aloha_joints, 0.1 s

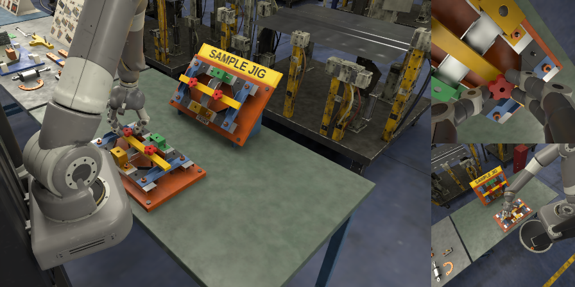R joints -26 31 39 120 -24 36 -87, 260 435 122, -13 16 -98, -85 49 20, 31, tips 0 -32 176, 30 11 179, 0 22 178, -30 125 157. Torso joints 837. Base. Camera 105 -615 812, 35 72 -60, 90 -43 1
[-0.449, 0.546, 0.673, 2.095, -0.420, 0.636, -1.517, 0.20, 0.000, -0.032, 0.176, 0.030, 0.011, 0.179, 0.000, 0.022, 0.178, -0.030, 0.125, 0.157, 0.837, 0.000, 0.000, 0.000]

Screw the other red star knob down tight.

[-0.571, 0.469, 0.540, 2.159, -0.323, 0.505, -1.109, 0.10, 0.000, -0.022, 0.173, 0.030, 0.005, 0.176, 0.000, 0.015, 0.176, -0.030, 0.122, 0.160, 0.837, 0.000, 0.000, 0.000]
